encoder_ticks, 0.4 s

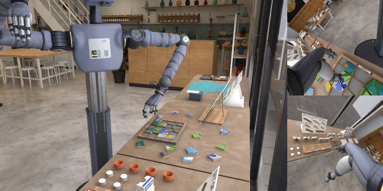R joints 110 69 -67 108 -94 98 -142, 478 -339 639, 0 0 -100, 100 0 0, 96, tips 15 -12 123, 21 106 124, 4 106 125, -13 107 122, -28 104 102. L joints 35 87 -100 125 -108 9 139, 216 274 133, 0 0 -100, -34 94 0, 64, tips 15 -8 124, 24 -86 125, 7 -86 125, -10 -40 66, -22 -39 60. Torso joints 912. Camera 1532 -257 696, -90 33 -29, 35 94 -1
3294,2831,1286,3275,979,3166,427,96,15,-12,123,21,106,124,4,106,125,-13,107,122,-28,104,102,2445,3038,914,3472,820,2155,3632,64,15,-8,124,24,-86,125,7,-86,125,-10,-40,66,-22,-39,60,912

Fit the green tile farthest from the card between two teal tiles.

3294,2832,1287,3277,980,3166,427,96,15,-12,123,21,106,124,4,106,125,-13,107,122,-28,104,102,2594,2815,881,3346,980,2326,3449,64,15,-8,124,24,-86,125,6,-87,125,-10,-40,66,-21,-39,59,912
